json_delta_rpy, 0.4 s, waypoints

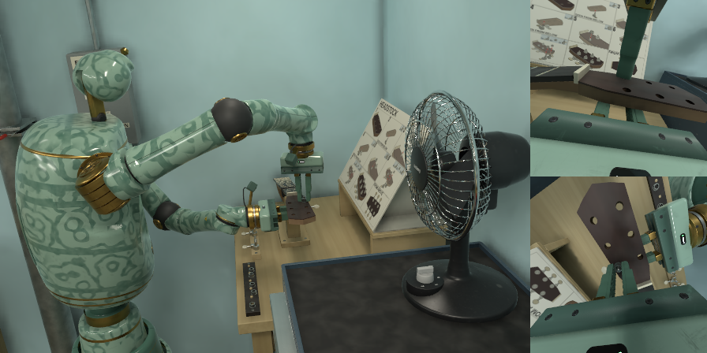R 573 -150 215, -1 -1 -100, -90 44 1, 12. L 568 -147 172, 97 -25 1, -25 -97 -1, 23. Base. Camera 124 -1350 735, 26 91 -33, 95 -30 -9

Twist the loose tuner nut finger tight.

{"right": {"position": {"x": -0.2, "y": 0.5, "z": -0.9}, "rotation": {"roll": -0.1, "pitch": -0.4, "yaw": 9.3}, "grip": 0.25}, "left": {"position": {"x": -0.9, "y": 0.2, "z": 1.5}, "rotation": {"roll": -0.1, "pitch": 0.1, "yaw": -0.6}, "grip": 0.00}, "base": {"forward": -0.3, "left": -0.2, "turn_left": 0.0}}
